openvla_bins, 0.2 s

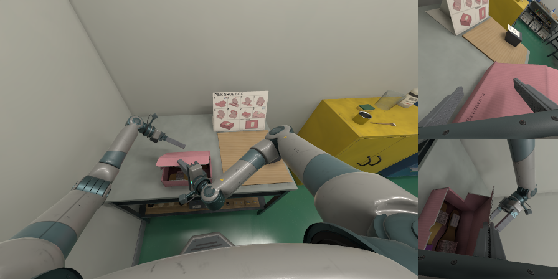R -139 112 672, -58 -33 74, -3 -90 -43, 2. L -183 27 839, 74 40 54, 53 15 -84, 124. Base. Head -8 50. Camera 835, 0 -64 -77

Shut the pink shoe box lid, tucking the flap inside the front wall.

128 135 133 167 126 129 0 128 128 128 128 128 128 247 128 128 128 128 128
